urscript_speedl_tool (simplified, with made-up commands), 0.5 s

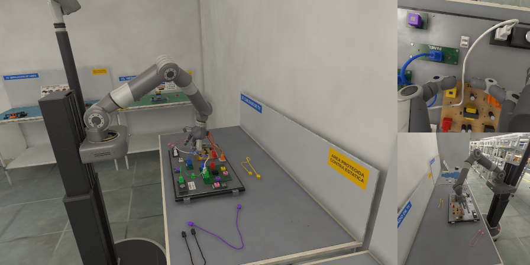R -71 664 1370, -27 95 -12, -26 4 96, 26, tips 0 -25 157, 30 125 157, 0 23 160, -30 124 157. Base. Camera 739, -2 36 93, 100 6 0

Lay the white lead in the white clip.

speedl(in_tool([-0.003, 0.000, 0.005, 0.00, 0.00, 0.00]), a=5)
rq_move(222)
set_thumb([0.000, 0.010, 0.000])
set_index([0.000, 0.000, 0.000])
set_middle([0.000, -0.010, 0.000])
set_ring([0.000, 0.000, 0.000])
set_base([0.000, 0.000, 0.000])
